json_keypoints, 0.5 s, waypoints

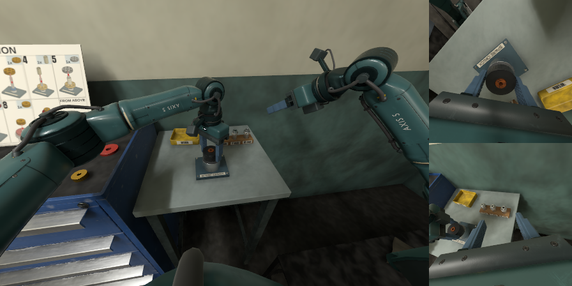R 521 -274 213, 71 31 -63, 40 -91 0, 65. L 488 -49 74, -1 0 -100, 79 62 -1, 60. Base. Head -7 37. Camera 116 -12 394, 80 -10 -60, -13 -99 0
{"right": {"points": [435.9, -311.2, 288.6, 503.9, -235.2, 212.5, 538.1, -312.7, 212.9]}, "left": {"points": [489.2, -48.2, 193.5, 519.7, -24.1, 73.2, 457.2, -73.4, 73.8]}, "base": [0.0, 0.0, 0.000], "head": [-0.131, 0.639]}

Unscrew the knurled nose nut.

{"right": {"points": [436.0, -311.2, 288.8, 504.0, -235.2, 212.7, 538.2, -312.6, 213.1]}, "left": {"points": [490.1, -47.6, 194.5, 491.7, -15.2, 74.3, 486.6, -81.7, 74.8]}, "base": [-0.1, 0.2, 0.000]}
